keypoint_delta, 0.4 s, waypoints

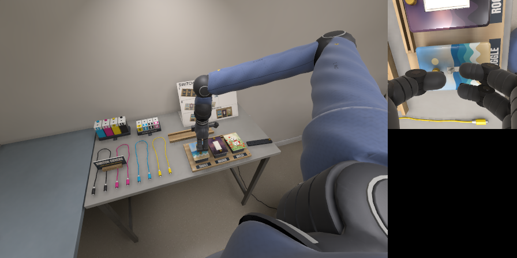R 33 676 591, -2 100 7, 14 7 -99, 15, tips 0 -20 159, 15 18 160, -15 18 160. Base. Head -32 43. Camera 1635, 0 69 73, 100 0 0

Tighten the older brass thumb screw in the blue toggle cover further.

R502500491482501485518500514t500500500i500501500m500500500 B500500500
